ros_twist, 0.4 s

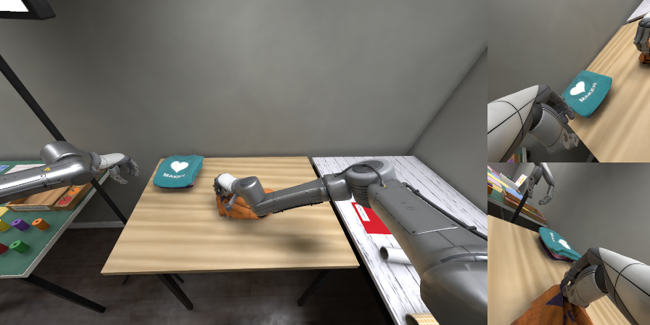R 652 86 69, 26 22 -94, 72 61 34, 0, tips 18 49 132, 25 62 135, 6 59 135, -12 56 132. L 662 451 163, 9 0 -100, -92 38 -8, 28, tips 15 -29 135, 25 -73 136, 7 -73 136, -12 -73 131. Base. Camera 141 0 676, 76 -2 -65, -3 -100 0

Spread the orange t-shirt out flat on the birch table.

right_twist: {linear: {x: -0.001, y: 0.005, z: -0.004}, angular: {x: 0.00, y: 0.00, z: 0.00}}
right_gripper: {position: 0.000}
right_thumb: {thumb_x: 0.000, thumb_y: 0.000, thumb_z: 0.000}
right_index: {index_x: 0.000, index_y: 0.000, index_z: 0.000}
right_middle: {middle_x: 0.000, middle_y: 0.000, middle_z: 0.000}
right_ring: {ring_x: 0.000, ring_y: 0.000, ring_z: 0.000}
left_twist: {linear: {x: 0.000, y: 0.000, z: 0.000}, angular: {x: 0.00, y: 0.00, z: 0.00}}
left_gripper: {position: 0.028}
left_thumb: {thumb_x: 0.000, thumb_y: 0.000, thumb_z: 0.000}
left_index: {index_x: 0.000, index_y: 0.000, index_z: 0.000}
left_middle: {middle_x: 0.000, middle_y: 0.000, middle_z: 0.000}
left_ring: {ring_x: 0.000, ring_y: 0.000, ring_z: 0.000}
cmd_vel: {linear: {x: 0.000, y: 0.000}, angular: {z: 0.000}}
